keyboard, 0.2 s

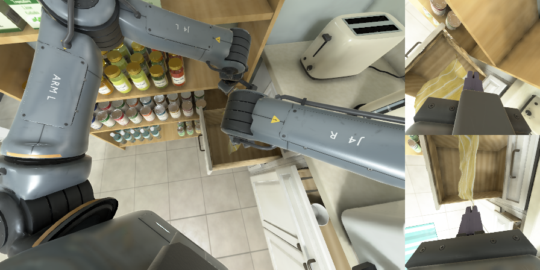R 159 493 175, 27 95 13, 92 -29 27, 2. L 124 495 420, 17 90 39, 66 -40 64, 2. Base. Head 31 69. Camera 1429, 0 93 36, 100 0 0

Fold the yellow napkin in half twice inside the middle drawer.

R> d2 s1 x1 L> d1 w2 x2
